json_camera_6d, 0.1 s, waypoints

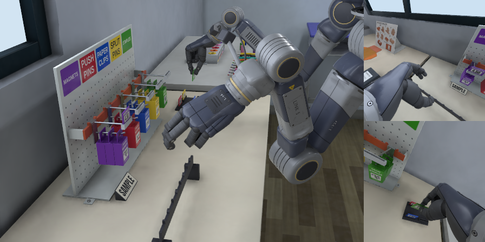R 44 -182 1492, -9 92 37, -92 -22 33, 0, tips 15 39 124, 17 52 126, 6 45 63, -10 41 57, -22 41 52. L 6 29 820, -34 58 74, 78 -27 57, 59, tips 15 -10 124, 24 -84 125, 6 -84 126, -10 -40 66, -22 -39 59. Base. Camera 1388, -3 -92 -40
{"right": {"position": [0.044, -0.182, 1.492], "rotation": [-0.386, 0.315, -0.867, -0.918, -0.221, 0.328], "gripper": 0.000, "thumb": [0.015, 0.039, 0.124], "index": [0.017, 0.052, 0.126], "middle": [0.006, 0.045, 0.063], "ring": [-0.010, 0.041, 0.057], "little": [-0.022, 0.041, 0.052]}, "left": {"position": [0.006, 0.029, 0.820], "rotation": [-0.533, -0.765, 0.362, 0.776, -0.272, 0.568], "gripper": 0.059, "thumb": [0.015, -0.010, 0.124], "index": [0.024, -0.084, 0.125], "middle": [0.006, -0.084, 0.126], "ring": [-0.010, -0.040, 0.066], "little": [-0.022, -0.039, 0.059]}, "base": [0.000, 0.000, 0.000]}

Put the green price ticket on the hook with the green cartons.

{"right": {"position": [0.018, -0.200, 1.421], "rotation": [-0.386, 0.292, -0.875, -0.917, -0.221, 0.331], "gripper": 0.000, "thumb": [0.017, 0.048, 0.121], "index": [0.018, 0.043, 0.122], "middle": [0.006, 0.045, 0.063], "ring": [-0.010, 0.042, 0.056], "little": [-0.022, 0.042, 0.051]}, "left": {"position": [0.006, 0.029, 0.820], "rotation": [-0.536, -0.763, 0.360, 0.774, -0.275, 0.570], "gripper": 0.059, "thumb": [0.015, -0.010, 0.124], "index": [0.024, -0.083, 0.125], "middle": [0.006, -0.084, 0.126], "ring": [-0.010, -0.040, 0.065], "little": [-0.021, -0.039, 0.059]}, "base": [0.000, 0.000, 0.000]}
